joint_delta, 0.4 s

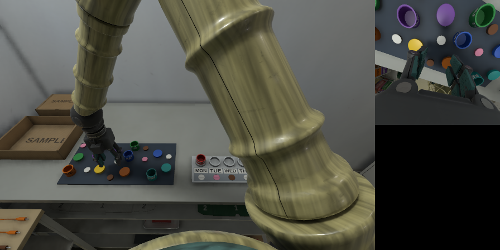R joints 140 -9 29 110 -23 -32 67, 626 76 83, 0 0 -100, -32 -95 0, 54. Torso joints 635. Base. Head -24 42. Camera 126 -35 639, 67 -31 -67, -41 -91 0

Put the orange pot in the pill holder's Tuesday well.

R462442536385524441520500 B500500500 E501500
